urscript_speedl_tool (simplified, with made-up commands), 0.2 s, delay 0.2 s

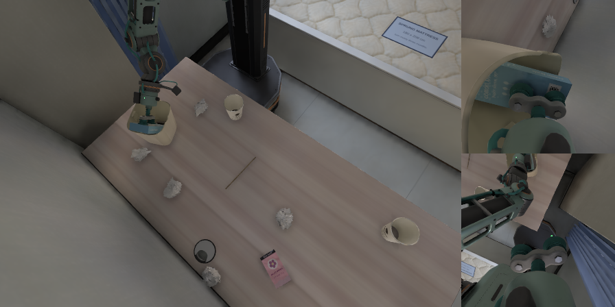R -377 339 689, 11 99 -12, -99 11 5, 40. L -347 666 390, -21 54 -82, -13 -84 -52, 40. Camera 780, -10 92 38, 99 10 0

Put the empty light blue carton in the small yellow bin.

right: speedl(in_tool([0.000, 0.000, 0.000, 0.00, 0.00, 0.00]), a=5)
right: rq_move(0)
left: speedl(in_tool([0.000, 0.013, -0.015, 0.00, 0.00, 0.00]), a=5)
left: rq_move(0)
